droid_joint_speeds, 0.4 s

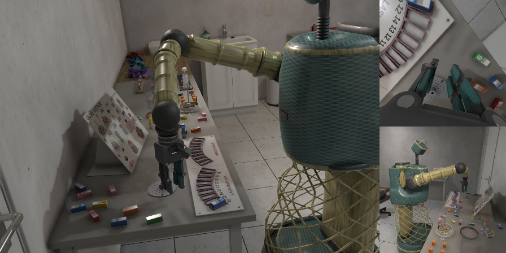R joints 111 6 69 93 109 70 -32, 689 204 869, 3 2 -100, 93 36 4, 31. Torso joints 519. Base. Camera 790 1150 1449, -17 -91 -38, -97 22 -9

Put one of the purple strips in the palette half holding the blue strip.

[-0.09, 0.16, -0.04, -0.35, -0.06, 0.03, -0.49, 0.73, 0.000, 0.000, 0.000, 0.000]
